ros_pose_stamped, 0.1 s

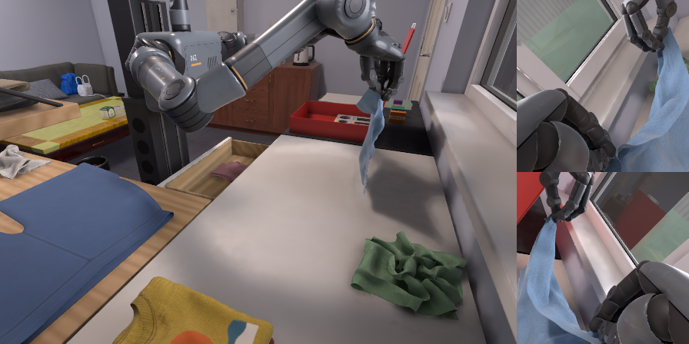R 682 -162 1055, 12 11 -99, 71 68 17, 0, tips 15 52 118, 24 52 123, 6 58 126, -13 50 121. L 686 57 1059, 12 -12 -99, -73 66 -17, 0, tips 16 -51 119, 24 -56 124, 6 -58 125, -13 -52 121. Base. Camera 670 -877 1199, -32 82 -47, 93 37 0
right_pose: {position: {x: 0.6823, y: -0.1616, z: 1.0548}, orientation: {x: 0.392, y: 0.916, z: 0.077, w: 0.033}}
right_gripper: {position: 0.0000}
right_thumb: {thumb_x: 0.0146, thumb_y: 0.0519, thumb_z: 0.1182}
right_index: {index_x: 0.0240, index_y: 0.0523, index_z: 0.1233}
right_middle: {middle_x: 0.0056, middle_y: 0.0583, middle_z: 0.1258}
right_ring: {ring_x: -0.0128, ring_y: 0.0498, ring_z: 0.1212}
left_pose: {position: {x: 0.6859, y: 0.0569, z: 1.0589}, orientation: {x: -0.404, y: 0.911, z: -0.079, w: 0.029}}
left_gripper: {position: 0.0000}
left_thumb: {thumb_x: 0.0159, thumb_y: -0.0514, thumb_z: 0.1188}
left_index: {index_x: 0.0243, index_y: -0.0557, index_z: 0.1238}
left_middle: {middle_x: 0.0056, middle_y: -0.0581, middle_z: 0.1250}
left_ring: {ring_x: -0.0130, ring_y: -0.0523, ring_z: 0.1212}
base: {forward: 0.0000, left: 0.0000, turn_left: 0.000}

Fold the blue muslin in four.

right_pose: {position: {x: 0.6843, y: -0.1594, z: 1.0567}, orientation: {x: 0.397, y: 0.914, z: 0.080, w: 0.035}}
right_thumb: {thumb_x: 0.0209, thumb_y: 0.0716, thumb_z: 0.1068}
right_index: {index_x: 0.0230, index_y: 0.0357, index_z: 0.1151}
right_middle: {middle_x: 0.0056, middle_y: 0.0442, middle_z: 0.1187}
right_ring: {ring_x: -0.0129, ring_y: 0.0497, ring_z: 0.1212}
left_pose: {position: {x: 0.6884, y: 0.0585, z: 1.0606}, orientation: {x: -0.404, y: 0.911, z: -0.079, w: 0.029}}
left_thumb: {thumb_x: 0.0210, thumb_y: -0.0732, thumb_z: 0.1058}
left_index: {index_x: 0.0233, index_y: -0.0378, index_z: 0.1157}
left_middle: {middle_x: 0.0056, middle_y: -0.0466, middle_z: 0.1195}
left_ring: {ring_x: -0.0132, ring_y: -0.0531, ring_z: 0.1212}
